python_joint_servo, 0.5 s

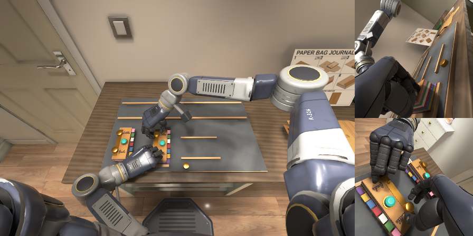R joints 12 87 -101 80 120 -55 -58, 400 85 966, 0 0 -100, -40 92 0, 26, tips 15 26 124, 24 67 125, 6 67 126, -10 40 66, -22 40 59. L joints 72 -45 -22 127 58 -106 -118, 302 68 946, 53 -40 -75, -25 77 -59, 0, tips 21 -44 81, 17 -50 125, 6 -44 74, -10 -40 66, -22 -39 59. Torso joints 625. Base. Head 0 54. Camera 105 -1 1477, 59 0 -81, 0 -100 0
right.servo_j([0.216, 1.518, -1.766, 1.404, 2.098, -0.957, -1.009])
right.gripper.move(0.026)
right.move_thumb(0.015, 0.026, 0.124)
right.move_index(0.024, 0.067, 0.125)
right.move_middle(0.006, 0.067, 0.126)
right.move_ring(-0.010, 0.040, 0.066)
right.move_little(-0.022, 0.040, 0.059)
left.servo_j([1.258, -0.782, -0.392, 2.222, 1.017, -1.852, -2.060])
left.gripper.move(0.000)
left.move_thumb(0.021, -0.044, 0.081)
left.move_index(0.017, -0.050, 0.125)
left.move_middle(0.006, -0.044, 0.074)
left.move_ring(-0.010, -0.040, 0.066)
left.move_little(-0.022, -0.039, 0.059)
torso.move(0.625)
base.move(0.000, 0.000, 0.000)
head.move(-0.001, 0.944)

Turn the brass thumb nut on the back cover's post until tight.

right.servo_j([-0.180, 1.473, -1.699, 0.849, 2.158, -1.687, -2.008])
right.move_index(0.024, 0.066, 0.126)
left.servo_j([1.257, -0.782, -0.393, 2.213, 1.011, -1.846, -2.065])
left.move_thumb(0.022, -0.044, 0.081)
left.move_index(0.016, -0.054, 0.125)
left.move_middle(0.006, -0.043, 0.074)
left.move_ring(-0.010, -0.040, 0.067)
left.move_little(-0.022, -0.038, 0.060)
